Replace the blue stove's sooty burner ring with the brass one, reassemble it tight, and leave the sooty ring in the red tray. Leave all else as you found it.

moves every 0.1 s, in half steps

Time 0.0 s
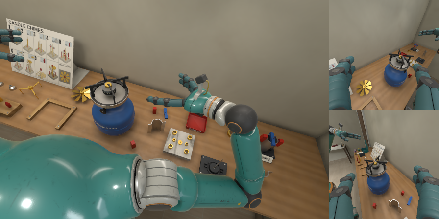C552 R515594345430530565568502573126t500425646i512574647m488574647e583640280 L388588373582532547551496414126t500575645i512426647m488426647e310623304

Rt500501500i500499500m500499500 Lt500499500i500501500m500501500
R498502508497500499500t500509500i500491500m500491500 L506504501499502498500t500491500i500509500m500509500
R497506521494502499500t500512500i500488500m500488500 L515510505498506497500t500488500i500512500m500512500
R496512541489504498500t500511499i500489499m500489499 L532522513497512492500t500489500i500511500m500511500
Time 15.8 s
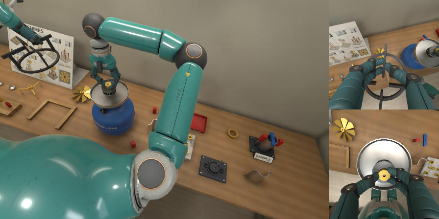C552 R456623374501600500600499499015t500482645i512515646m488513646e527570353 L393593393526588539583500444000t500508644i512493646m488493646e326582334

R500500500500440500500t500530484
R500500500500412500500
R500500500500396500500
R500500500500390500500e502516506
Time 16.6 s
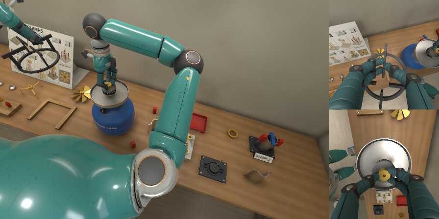C552 R456623374500600500516500599014t500482645i512515646m488513646e527578356 L393593393526588539583500444000t500508644i512493646m488493646e326581334

R497500499500388500500e499516506
R497500499500388500500
R498500497500386500500
R498498497500386500500e502498499
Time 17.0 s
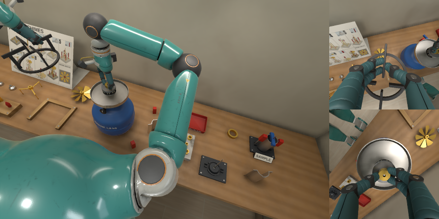C552 R456623375500600500438500579014t500482645i512515646m488513646e527582357 L393593393526588539583500444000t500508644i512493646m488493646e326581334

R498500497500386500500
R498500497500388500500e498504501
R498500497499388498500e501492497
R498498497501386497500
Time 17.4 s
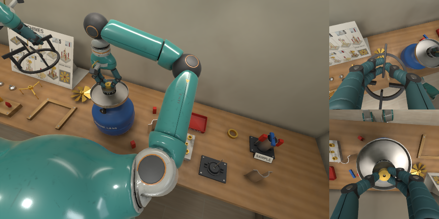C552 R456623375500600500400500507014t500482645i512514646m488513646e527581357 L393593393526588539583500444000t500508644i512493646m488493646e326582334

R498498497502388499500e498502501
R499500496500388500500e502498499
R499500496500388500500e501492497
R499498496499388498500
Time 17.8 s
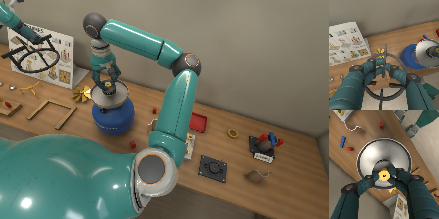C552 R456623375500600500427500431014t500482645i512514646m488513646e527581357 L393593393526588539583500444000t500508644i512493646m488493646e326581334

R499498496501388497500e502498499
R501500497502386499500e501490497
R501498497500386500500
R501498497500388500500e501508502
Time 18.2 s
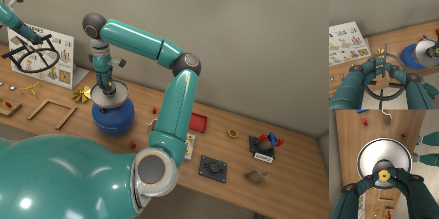C552 R456623375500600500502500400014t500482645i512514646m488513646e526582357 L393593393526588539583500444000t500508644i512493646m488493646e325581334

R501500497500388500500e501492497
R501498497502388499500
R502498499502390499500e499508503
R502498499500404500500
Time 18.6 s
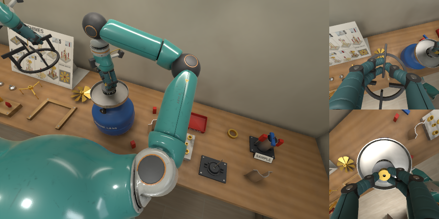C552 R456623374500600500575500434014t500482645i512514646m488513646e526582357 L393593393526588539583500444000t500508644i512493646m488493646e326581334

R502498499500424500500t500523489i500482492m500483492
R502498499500456500500t500508497i500494498m500494498
Rt500499500i500501500m500501500
Rt500498500i500502500m500502500
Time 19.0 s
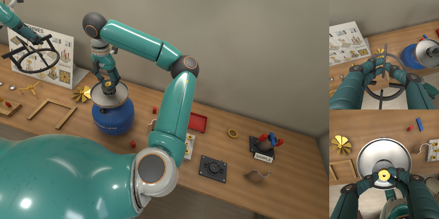C552 R456623374500600499593500465017t500480645i512516647m488514646e526584358 L393593393526588539583500444000t500508644i512493646m488493646e325581334

R500498500t500498500i500503500m500503500
Rt500497500i500504500m500504500
Rt500493500i500508500m500510500
Rt500495500m500508500 Lm500533476
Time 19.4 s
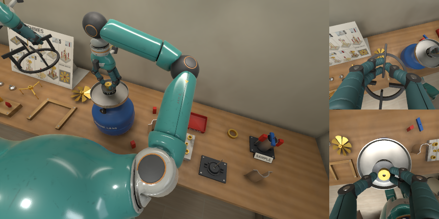C552 R456622374500600499593500464030t500475645i512522647m488521647e526584358 L393593393526588539583500444000t500508644i512493646m488493646e325581334

Rt500498500
R500500500500502500500
R500500500500512500500
R502500499500526500500
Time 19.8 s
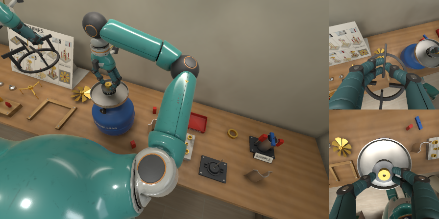C552 R456622374500600499591500458034t500474645i512525647m488525647e526584358 L393593393526588539583500444000t500508644i512493646m488493646e325581334

R502500499500554500500e507486493
R500500500500580500500
R500498500500596500500
R500498500500604500500e505480492
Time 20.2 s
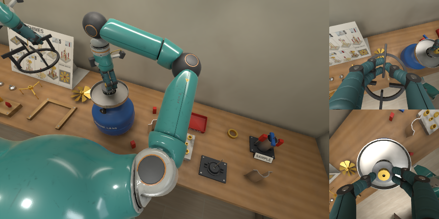C552 R456622374500600500551500414034t500474645i512525647m488525647e527581357 L393593393526588539583500444000t500508644i512493646m488493646e326581334

R500500500500608500500
R502500499500608500500
R500498500501608502500e505480492
R500500500498608501500
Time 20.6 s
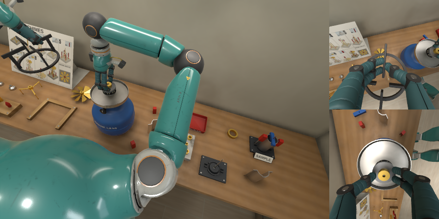C552 R456622374500600500474500404034t500474645i512525647m488525647e527577355 L393593393526588539583500444000t500508644i512493646m488493646e326582334

R500500500498606501500e500480493
R502502499500608500500
R502500499500608500500e501476490
R499500498498608501500
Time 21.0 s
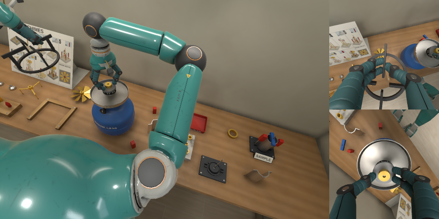C552 R456622374500600500413500451034t500474645i512525647m488525647e527572354 L393593393526588539583500444000t500508644i512493646m488493646e326581334

R500500500500608500500e500474488
R500500500500610500500
R500498500500610500500
R502500499498608501500e500478488
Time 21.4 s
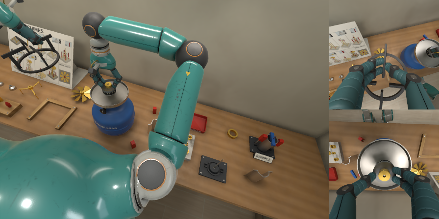C552 R456622374501600500402501520034t500474645i512525647m488525647e527568352 L393593393526588539583500444000t500508644i512493646m488493646e326581334

R502500499499608503500
R500500500500608500500
R500500500500608500500e494474487
R500500500500608500500
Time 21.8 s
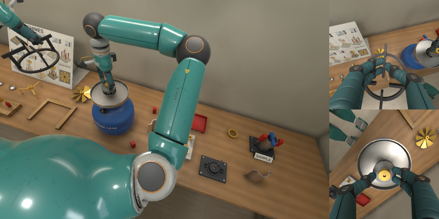C552 R456622374500600500455500589034t500474645i512525647m488525647e526563349 L393593393526588539583500444000t500508644i512493646m488493646e326582334

R502498499500608500500
R500500500498608501500e493474485
R500500500498608501500
R500500500500608500500
